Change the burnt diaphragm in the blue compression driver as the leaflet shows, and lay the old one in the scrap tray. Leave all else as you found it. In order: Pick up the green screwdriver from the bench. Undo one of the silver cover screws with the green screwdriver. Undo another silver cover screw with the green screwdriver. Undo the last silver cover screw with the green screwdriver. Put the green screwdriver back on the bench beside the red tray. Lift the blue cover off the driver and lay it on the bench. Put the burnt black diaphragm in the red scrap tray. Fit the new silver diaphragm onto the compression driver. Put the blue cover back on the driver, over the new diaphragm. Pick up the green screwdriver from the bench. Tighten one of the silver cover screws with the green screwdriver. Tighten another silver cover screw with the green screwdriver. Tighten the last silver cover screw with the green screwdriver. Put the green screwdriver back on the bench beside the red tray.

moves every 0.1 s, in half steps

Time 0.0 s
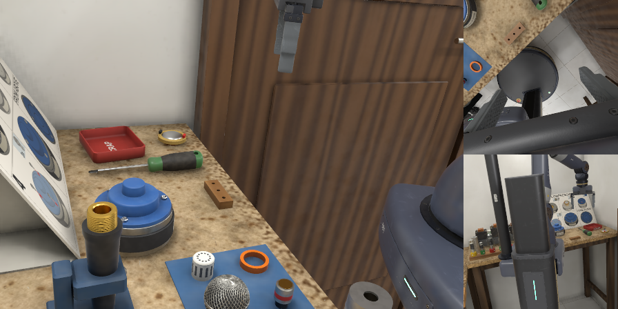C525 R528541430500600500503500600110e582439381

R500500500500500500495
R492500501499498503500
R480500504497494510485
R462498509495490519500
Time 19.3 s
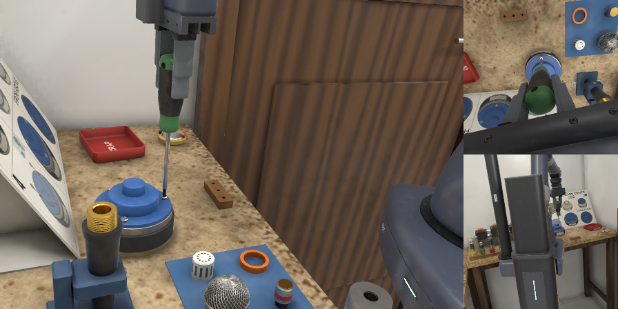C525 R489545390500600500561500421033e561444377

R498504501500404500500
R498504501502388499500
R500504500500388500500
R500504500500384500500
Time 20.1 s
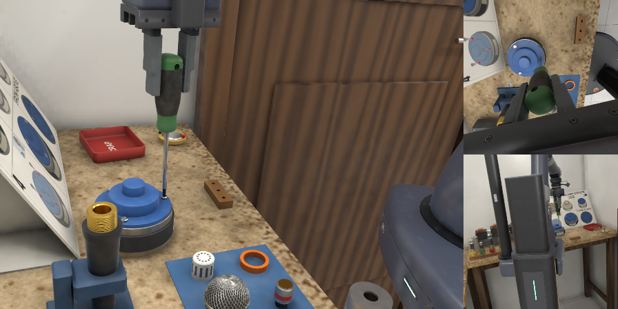C525 R488545390499600500572501570033e560444377

R504504499502384499500
R502504499501384497500
R502504499501384497500
R504504500501386497500
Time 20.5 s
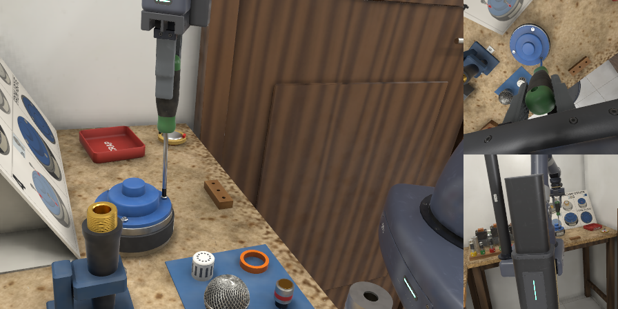C525 R488545389499600499494501600033e560444377

R504504500502384499500
R504504500502384499500
R504504500502386499500
R505504502502384499500
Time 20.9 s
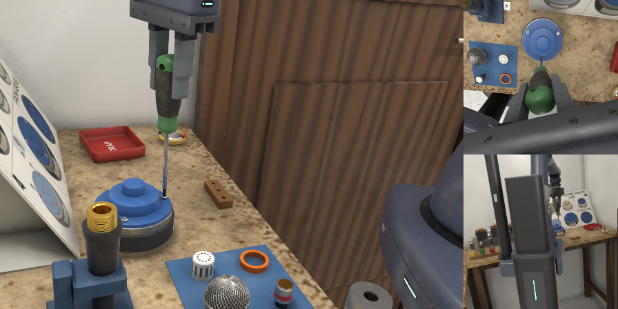C525 R488545389499600499420500560033e560444377

R505504502502384499500
R503504503502388499500
R503504503502384499500
R503504503502386499500
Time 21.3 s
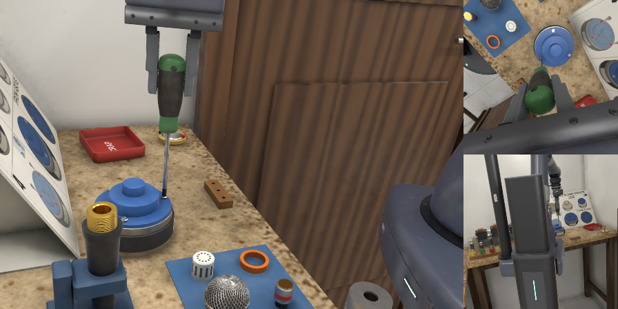C525 R489545389500600499402500479033e561444377

R503502503502394499500
R503496503502434499500
R501490504502482499500
R501488502502544499500
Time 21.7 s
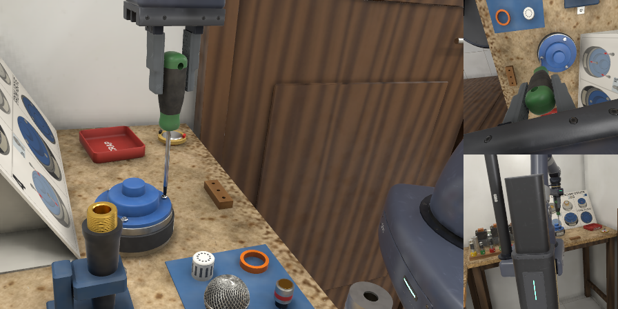C525 R489544389500600500414500449033e561444377

R500494500500590500500
R500498500501608502500
R500498500500612500500
R499498498500612500500
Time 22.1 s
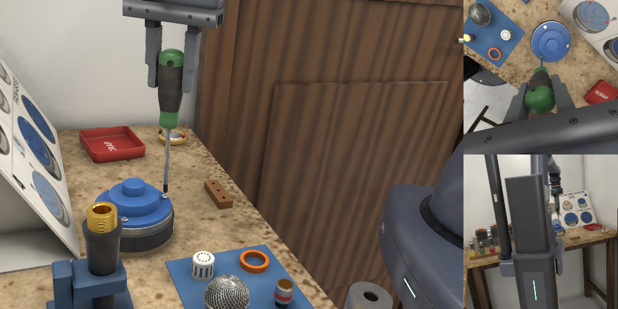C525 R489543389500600500404500527033e561444377

R498500501500610500500
R498500501500612500500
R501498502500614500500
R501498502500612500500
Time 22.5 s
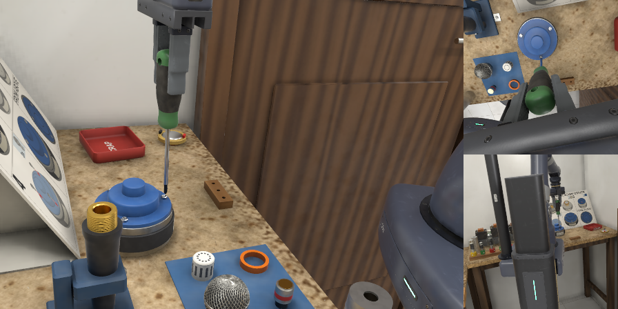C525 R488543389500600500458500591033e561444377

R501500502500612500500
R501500502500612500500
R501498504500614500500
R501498504500610500500
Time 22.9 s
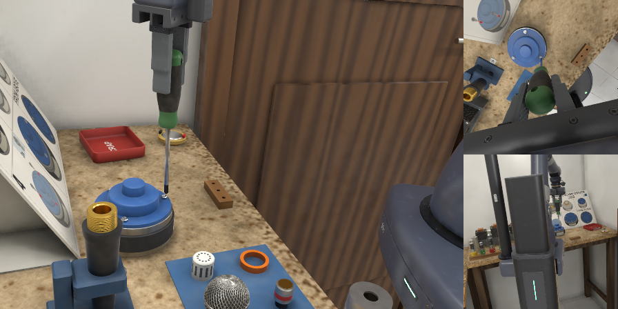C525 R488543390500600500541500591033e561444377

R501498502500614500500
R501500502500612500500
R503500503502614499500
R503498503502612499500
